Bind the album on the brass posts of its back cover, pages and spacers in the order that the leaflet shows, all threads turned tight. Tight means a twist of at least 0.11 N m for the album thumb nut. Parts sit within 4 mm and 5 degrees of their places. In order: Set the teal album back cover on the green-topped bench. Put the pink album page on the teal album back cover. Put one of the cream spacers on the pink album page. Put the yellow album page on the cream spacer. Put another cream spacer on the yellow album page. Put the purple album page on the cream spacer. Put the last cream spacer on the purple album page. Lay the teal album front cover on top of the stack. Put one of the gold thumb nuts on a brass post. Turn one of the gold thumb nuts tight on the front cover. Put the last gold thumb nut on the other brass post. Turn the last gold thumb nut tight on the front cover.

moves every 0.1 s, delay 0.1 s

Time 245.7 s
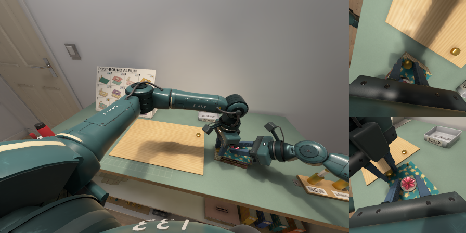C536 R566603334439556557569500573040e627553236 L549603331500600500492500600030e475544336 E529536

L500500500500478500500
L500500500500459500500
L500500500500449500500e501498500
L500500500500446500500
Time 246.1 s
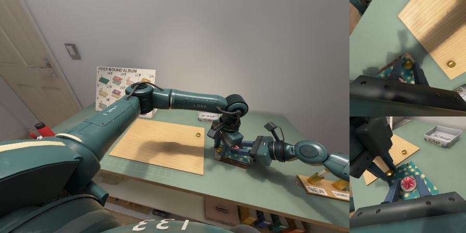C536 R566603334439556557569500573040e627553236 L549603331500600500446500584030e475544337 E529536

L500500500500446500500
L500500500500446500500
L500500500500446500500
L500500500500446500500
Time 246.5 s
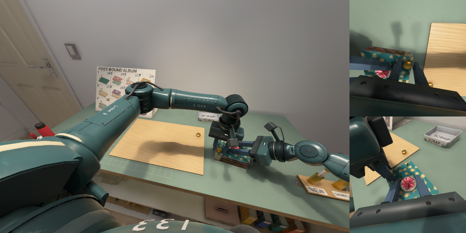C536 R566603334439556557569500573040e627553236 L549603331500600500402500521030e475544337 E529536

L500500500500447500500
L500500500500446500500
L500500500500446500500
L500500500500447500500e502496500
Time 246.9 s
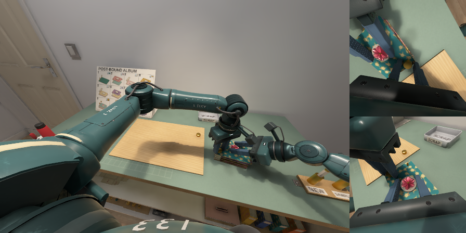C536 R566603334439556557569500573040e627553236 L549602331500600500416500446030e474545337 E529536

L500500500500447501500
L500500500500446500500
L500500500500446500500
L500500500500446500500
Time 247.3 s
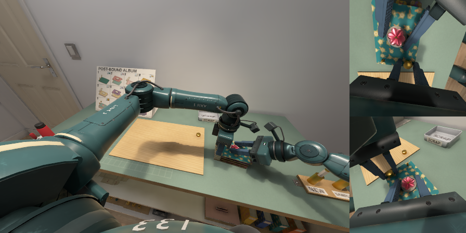C536 R566602334439556557569500573040e627553236 L549602331500600500477500403030e474544337 E529536

L500499500500446501500
L500500500501446500500
L500500500501447500500
L500500500500447500500
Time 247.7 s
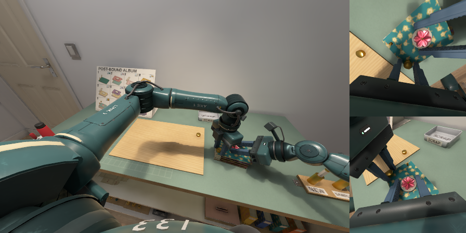C536 R566602334439556557569500573040e627553236 L549602331500600500544500410030e475544336 E529536

L500500500500446500500
L500500500500446500500
L500500500500446500500
L500500500500446501500
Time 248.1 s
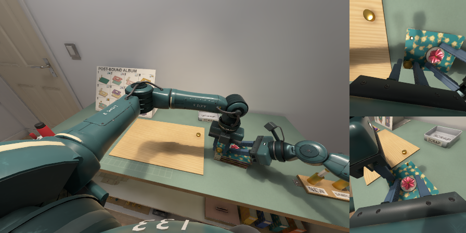C536 R566602334439556557569500573040e627553236 L549602331500600500594500466030e475544337 E529536

L500500500500446501500
L500500499500447500500
L500500500500447500500e501498500
L500500500500446500500
